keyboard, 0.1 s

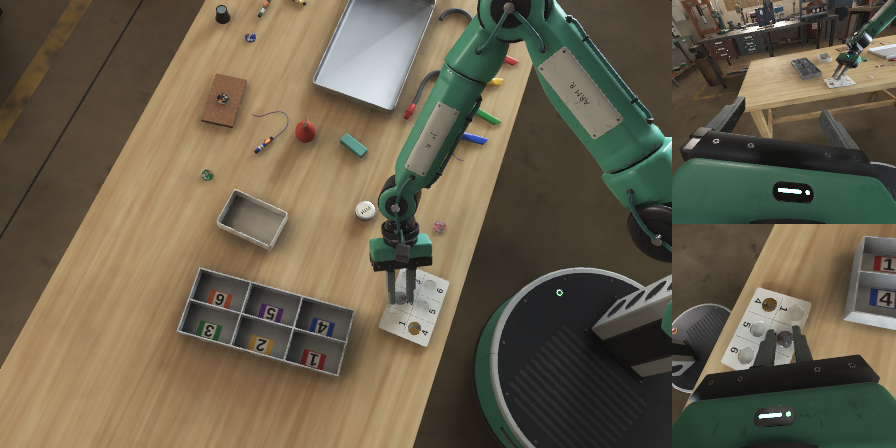R 187 1192 284, 9 71 -70, -99 0 -13, 25. L 515 973 -175, -90 21 39, 44 31 84, 110. Base. Camera 1945, 5 94 34, 100 -5 0

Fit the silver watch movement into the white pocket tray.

R> r1 w1 z10
